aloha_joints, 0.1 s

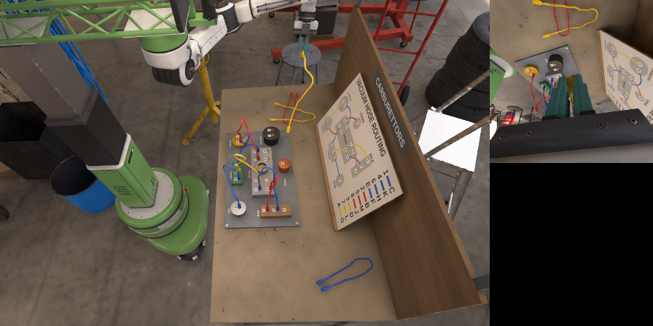R joints -72 81 74 79 78 106 -93, 793 323 356, -9 -39 -92, 99 -14 -4, 12. Torso joints 562. Base. Camera 591 -746 1125, -5 55 -84, 100 0 -7
[-1.255, 1.422, 1.297, 1.375, 1.353, 1.847, -1.618, 0.13, 0.562, 0.000, 0.000, 0.000]

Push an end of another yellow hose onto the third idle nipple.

[-1.241, 1.419, 1.268, 1.338, 1.273, 1.895, -1.595, 0.00, 0.562, 0.000, 0.000, 0.000]
